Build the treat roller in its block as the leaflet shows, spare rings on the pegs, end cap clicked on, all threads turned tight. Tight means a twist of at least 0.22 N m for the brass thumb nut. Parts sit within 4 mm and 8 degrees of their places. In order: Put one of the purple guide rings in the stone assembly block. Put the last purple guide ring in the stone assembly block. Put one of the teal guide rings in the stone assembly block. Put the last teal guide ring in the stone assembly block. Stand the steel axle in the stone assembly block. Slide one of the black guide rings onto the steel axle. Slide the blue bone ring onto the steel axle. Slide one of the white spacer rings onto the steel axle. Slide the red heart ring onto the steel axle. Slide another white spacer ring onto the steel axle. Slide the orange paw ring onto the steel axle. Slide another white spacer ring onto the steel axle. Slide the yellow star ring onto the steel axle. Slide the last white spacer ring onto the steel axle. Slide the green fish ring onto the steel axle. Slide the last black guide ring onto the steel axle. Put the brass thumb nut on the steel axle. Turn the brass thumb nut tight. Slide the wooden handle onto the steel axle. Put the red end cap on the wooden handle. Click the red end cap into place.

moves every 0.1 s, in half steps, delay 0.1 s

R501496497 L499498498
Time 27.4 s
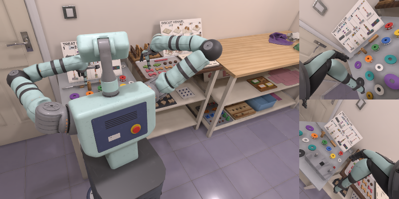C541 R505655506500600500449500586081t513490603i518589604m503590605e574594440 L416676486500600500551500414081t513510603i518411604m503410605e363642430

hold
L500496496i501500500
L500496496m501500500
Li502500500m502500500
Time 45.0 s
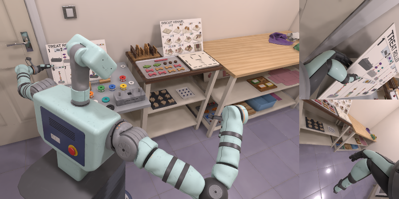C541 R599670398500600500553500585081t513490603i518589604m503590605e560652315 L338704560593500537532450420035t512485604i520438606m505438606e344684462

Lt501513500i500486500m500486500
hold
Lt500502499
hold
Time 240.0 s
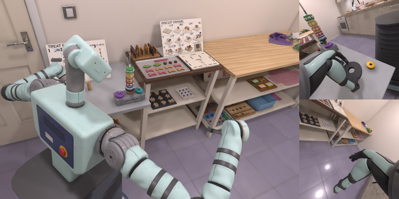C541 R595670377500600500563500578081t513490603i518589604m503590605e547652300 L396714490502589455400501496032t514492596i513431595m505463554e331677452

L561422540500494500500
L562420539499492498500e532466562
L562420539501492497500
L562420539501494497500
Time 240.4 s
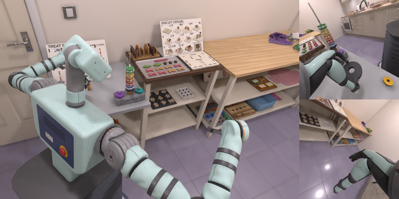C541 R595670378500600500563500578081t513490603i518589604m503590605e547652299 L410697500504589454400500492033t514492596i513431595m505462552e336668466

L561420540500494500500
L561420540500494500500
L563420541502494499500
L563420541502492499500
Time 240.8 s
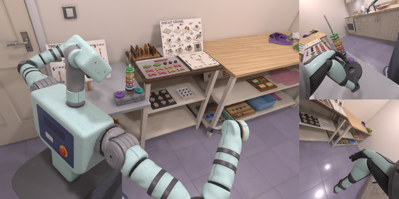C541 R595670378500600500563500578081t513490603i518589604m503590605e547652299 L423680509506589454401500488033t514492596i513431595m505462552e346657480

L561422540501492497500
L562422539501494497500
L566424537502494499500
L575428532502494499500
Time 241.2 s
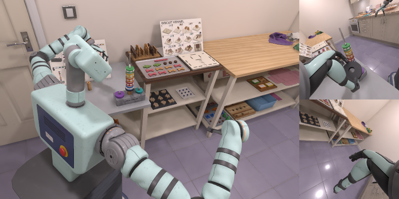C541 R595670378500600500563500578081t513490603i518589604m503590605e547652299 L437663519508589455402501483033t514492596i513431595m505462552e360650491

L582434528502494499500
L588440520502494499500
L594450513502492499500
L597460506502492499500
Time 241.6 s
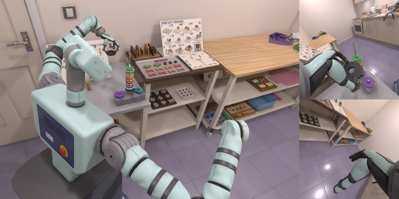C541 R595670378500600500563500578081t513490603i518589604m503590605e547652299 L455648526510589455402500478033t514492596i513431595m505462552e379644499

L596468500502494499500
L580478497502496499500
L557486496
L529494495502498499500
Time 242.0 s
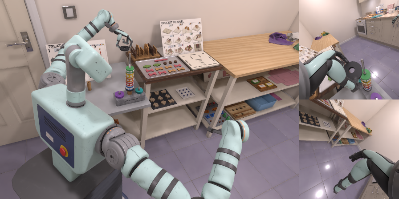C541 R595671377500600500563500578081t513490603i518589604m503590605e547652299 L475641527512589456404500474033t514492596i513431595m505462552e398640501

hold
hold
hold
hold
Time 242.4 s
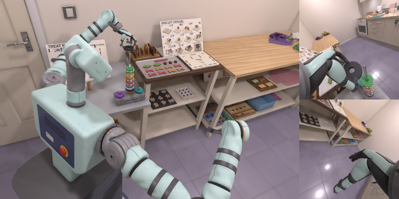C541 R595670377500600500563500578081t513490603i518589604m503590605e547652299 L479640527513589456404501473033t514492596i513431595m505462552e401639501

L499498498
L501498490
L505498477498500501500
L507496467
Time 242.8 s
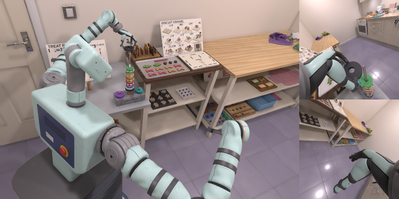C541 R595671377500600500563500578081t513490603i518589604m503590605e547652299 L479641525513589456404501473033t514492596i513431595m505462552e401639501

L508496461499500503500
L509496466497500504500
L504496475
L501502486
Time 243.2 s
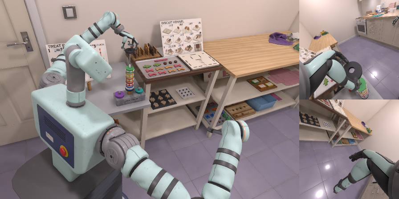C541 R595670377500600500563500578081t513490603i518589604m503590605e547652299 L482640518511589455404498473033t514492596i513431595m505462552e400640501

L499510494
L497516499
L497522499
L497530499
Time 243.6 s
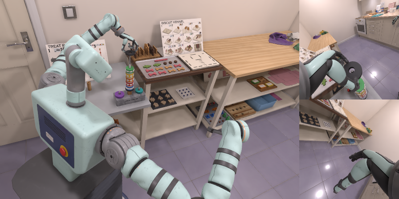C541 R595671377500600500563500578081t513490603i518589604m503590605e547652299 L482644517511589455404498473033t514492596i513431595m505462552e399641502

L497542499
L497552499e496542500
L497562499
L497562499
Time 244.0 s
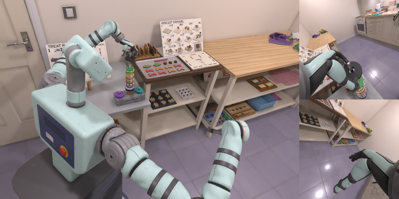C541 R595671377500600500563500578081t513490603i518589604m503590605e547652299 L482654517511589455404498473033t514492596i513431595m505462552e397648502

L497554499
L496544497
L496532497t502480496i502518495
L497518499
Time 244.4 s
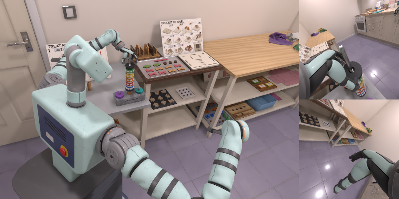C541 R595670377500600500563500578081t513490603i518589604m503590605e547652299 L482666517511589455404498473033t514492596i513431595m505462552e395656501

L497506499
hold
hold
Lt501483497i501516496
Lt502484499i501512500m500500501
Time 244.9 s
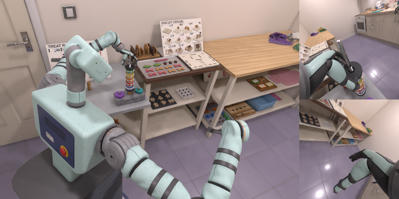C541 R595671377500600500563500578081t513490603i518589604m503590605e547652299 L482668517511589455404498473033t515492596i513431595m505462552e394657501

Lt500493506i499501508m500501503
Lt497505509i499485509m500502506
Lt496519506i499481505m500500506
Lt497522502i500483501m500499506
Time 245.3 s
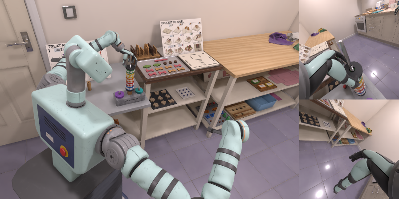C541 R595670377500600500563500578081t513490603i518589604m503590605e547652299 L482667517512589455404499473031t515489601i513428603m505463555e394657501

Lt500515499i501493499m500500505
hold
Lt501502499
hold
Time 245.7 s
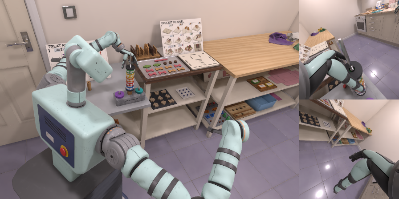C541 R595671378500600500563500578081t513490603i518589604m503590605e547652299 L482668517511589455404498473060t513509604i512411604m505463562e394657501

Lt499496501i500504501
L495492512t499490501i500512502
L490484528t499485501i500517501
L483482544t500487500i500514500
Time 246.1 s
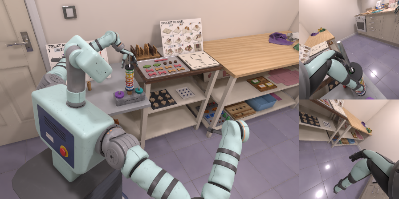C541 R595671377500600500563500578081t513490603i518589604m503590605e547652299 L482667518511589455404498473055t513507604i513415605m505464562e395657501

L477488554500502500500t500489500i500510500
L460500547502508499500i500507500
L437514535502514499500t500497500i500502500
L417524523502518499500t500493500i500506500
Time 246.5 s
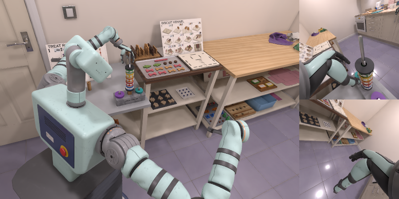C541 R595671377500600500563500578081t513490603i518589604m503590605e547652299 L476666528510589455403498476032t513492605i513431605m505464562e396654501

L407530514502520499500t500499500i500499500
L404536507504522498500
L405538497504526498500
L410542481503526501500
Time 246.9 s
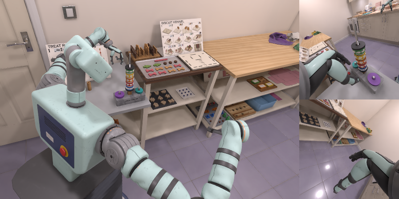C541 R595670377500600500563500578081t513490603i518589604m503590605e547652299 L457673532505589455400500490028t513489605i513433605m505464562e385657500

L415544465503526501500
L424546448502526499500
L435546435500526500500
L441546425500526500500
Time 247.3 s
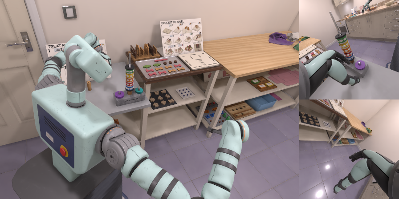C541 R595670378500600500563500578081t513490603i518589604m503590605e547652299 L439683525497590458400501510030t513490605i513431605m505464562e370661495

L445544421500524500500e440522465
L447544420500524500500e445522462
L447546420502524499500e447518461
L448546421502524499500e448516460
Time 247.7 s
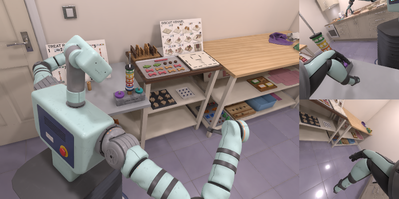C541 R595670378500600500563500578081t513490603i518589604m503590605e547652299 L427693508490591460404501528030t513490605i513431605m505464562e356665486

L447546420500524500500e452516458
L449544419500524500500e454516454
L449544419500524500500e459518454
L447544420500522500500e459520450
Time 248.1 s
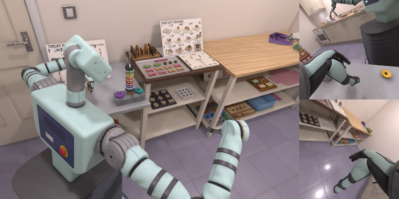C541 R595670378500600500563500578081t513490603i518589604m503590605e547652299 L416704491484592464410501544030t513490605i513431605m505464562e345668476

L447546420502522499500e461522446
L452552426502522499500e468526447
L458560436500520500500e478532451
L472558456500512500500e491534462
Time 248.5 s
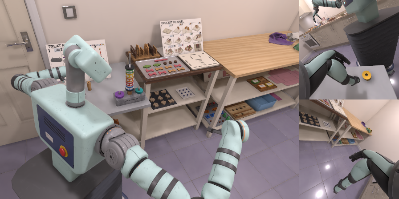C541 R595670377500600500563500578081t513490603i518589604m503590605e547652299 L405715474479593469419501559030t513490605i513431605m505464562e337674464

L487550480500506500500e501534477
L496532493
hold
L499498498
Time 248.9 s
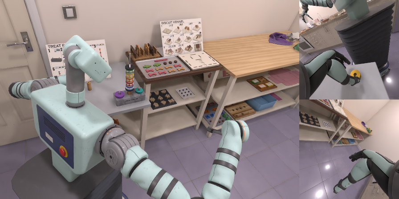C541 R595670377500600500563500578081t513490603i518589604m503590605e547652300 L401726469477593470423501564030t513490605i513431605m505464562e336680458

hold
hold
L497510499
L496528500
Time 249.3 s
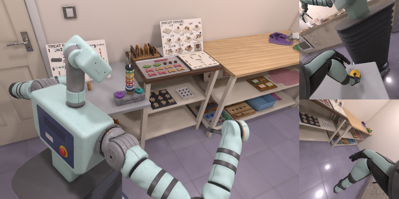C541 R595670377500600500563500578081t513490603i518589604m503590605e547652300 L401726469477593470423501564030t513490605i513431605m505464562e336680458

L496534500
L498530501
L500518500
hold
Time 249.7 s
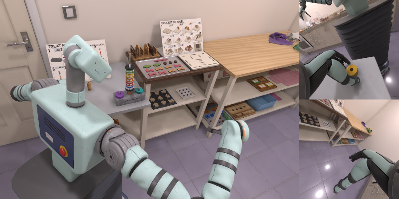C541 R595670377500600500563500578081t513490603i518589604m503590605e547652300 L401733469477592470423501564030t513490605i513431605m505464562e337684456

hold
L499498498t500499500i500501500
Lt500495500i500505500
L497498499
Li500505500
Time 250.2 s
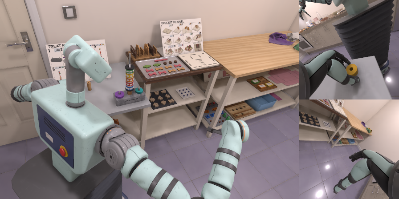C541 R595670377500600500563500578081t513490603i518589604m503590605e547652300 L401734469477593470423501564026t513488605i513434605m505464562e337685456

Lt500496500i500505500
Lt500496500i500505500
Lt500496500i500505500
Lt500496500i500499500
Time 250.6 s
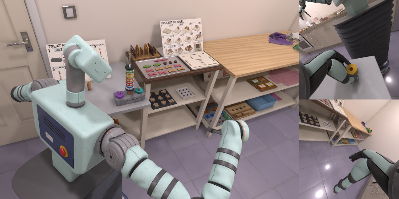C541 R595670377500600500563500578081t513490603i518589604m503590605e547652300 L401734469477593470423501564019t513483605i513439605m505464562e337685456

Lt500498500
Lt500496499i500504499
Lt501493498i501510498m500500498
Lt500493498m500500497
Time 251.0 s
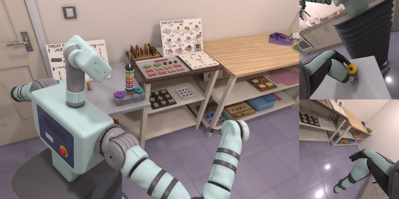C541 R595670377500600500563500578081t513490603i518589604m503590605e547652300 L400734469477593470423501564017t513481605i513439605m505464562e337685456

Lt500493499
L499490498i501507499m500500497
L499478498m500500497
L500462500502498499500t501492498
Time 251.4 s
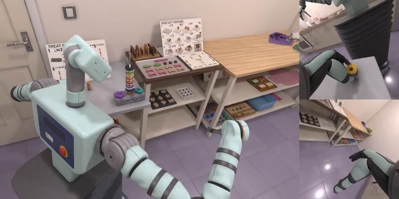C541 R595670378500600500563500578081t513490603i518589604m503590605e547652300 L401733469477593470423501564016t513481604i513441605m505464559e337685456

L501446502m500500497e491472512
L508438510500494500500e497470520
L520436521498486501500
L534434536498476501500m500500498
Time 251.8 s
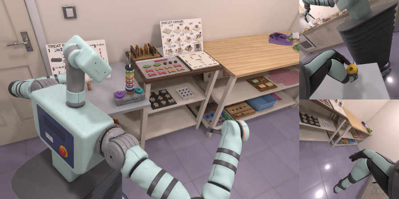C541 R595670377500600500563500578081t513490603i518589604m503590605e547652300 L402721471478593470420501561016t513480604i513440605m505464556e335679458

L544428547500470500500
L548426551500468500500
L548424551500466500500m500499499e521474539
L548424551500466500500
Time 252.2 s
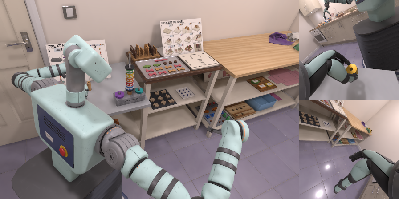C541 R595670378500600500563500578081t513490603i518589604m503590605e547652299 L412706481484593466409500541016t513480604i513440605m505464554e338671467

L550424550501466497500
L550424550501466497500
L550424550500466500500
L548424551500466500500
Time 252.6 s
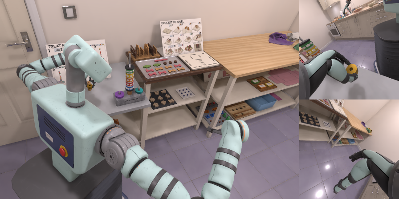C541 R595670378500600500563500578081t513490603i518589604m503590605e547652299 L424689493494593463401500517016t513480604i513440605m505463553e343663476

L549424553502466499500
L548424551502466499500
L550426550502466499500
L552426549502466499500e540472531
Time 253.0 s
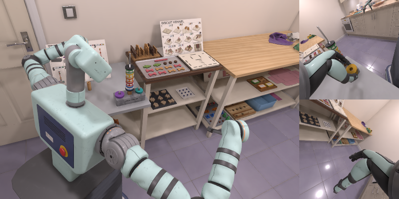C541 R595670378500600500563500578081t513490603i518589604m503590605e547652299 L435673504503593463400500491016t513480604i513440605m505463553e349653483

L554426548502464499500e551478534
L560428542501464497500
L566430537501464497500
L572434531502464499500
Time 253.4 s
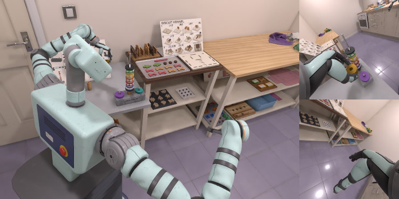C541 R595670378500600500563500578081t513490603i518589604m503590605e547652299 L448657515514593465406500465016t513480604i513440605m505463553e359646490

L576436527503464501500
L581442519502466499500
L583448514502468499500
L571458509502472499500
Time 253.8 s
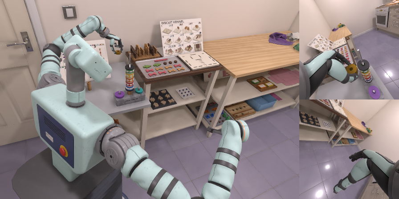C541 R595670378500600500563500578081t513490603i518589604m503590605e547652299 L466644521522592469418500442016t513480604i513440605m505463553e374641497

L555468504502478499500
L532482501502486499500
hold
hold
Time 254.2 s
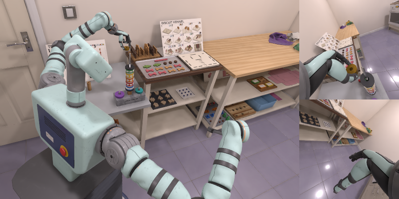C541 R595671377500600500563500578081t513490603i518589604m503590605e547652299 L476638523526593473427500431016t513480604i513440605m505463553e386636500

hold
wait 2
L497498499
hold
hold
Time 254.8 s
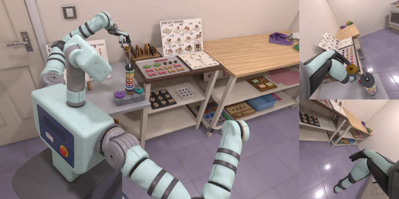C541 R595671377500600500563500578081t513490603i518589604m503590605e547652299 L476639523526593473427501431016t513480604i513440605m505463553e386637500

L505498488502500499500
L514498479
L516498475504500498500
L516498475
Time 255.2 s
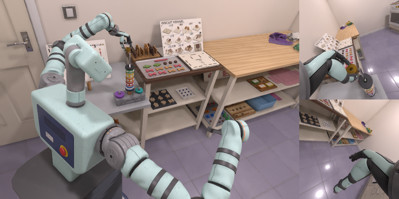C541 R595670377500600500563500578081t513490603i518589604m503590605e547652299 L478639520527593474427502431016t513480604i513440605m505463553e387637500

L513498482502500499500
L508500489
L503506494t501494499i500508498m500499499
L498514496
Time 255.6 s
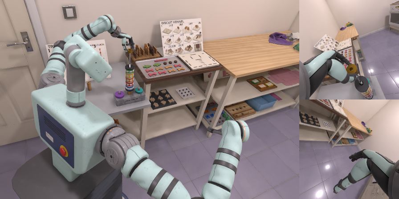C541 R595671377500600500563500578081t513490603i518589604m503590605e547652299 L481640517527593475427503431016t513480604i513440605m505463553e388637500

L496524497
L496534500
L496550500
L497562499
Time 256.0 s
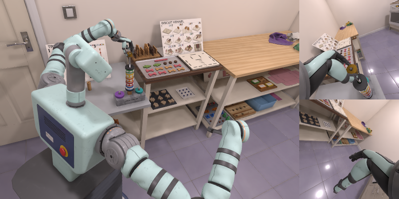C541 R595671377500600500563500578081t513490603i518589604m503590605e547652299 L481647517527593475427503431017t514481604i512441605m505462552e387640500

L497564499
L497558499
L497544499e497532499
L497528499
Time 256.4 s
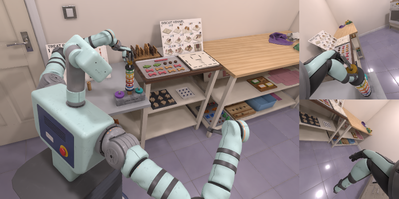C541 R595670377500600500563500578081t513490603i518589604m503590605e547652299 L481661517527593475427503431017t514481604i512441605m505462552e384647500

L497514499
hold
hold
L497498499500516500500t499491498i502508498
